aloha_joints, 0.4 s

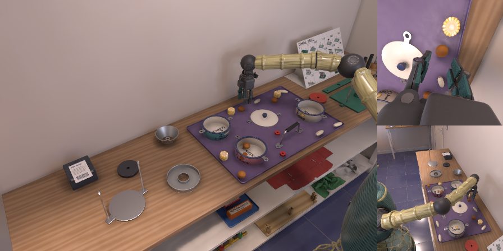R joints 119 28 53 68 -58 -81 -37, 924 -231 89, 0 0 -100, 92 -40 0, 49. Torso joints 499. Base. Camera 134 975 1087, 55 -53 -65, -71 -71 -3
[2.080, 0.486, 0.929, 1.195, -1.010, -1.416, -0.639, 0.44, 0.499, 0.000, 0.000, 0.000]

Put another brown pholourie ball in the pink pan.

[2.041, 0.493, 0.919, 1.222, -1.032, -1.362, -0.623, 0.44, 0.499, 0.000, 0.000, 0.000]
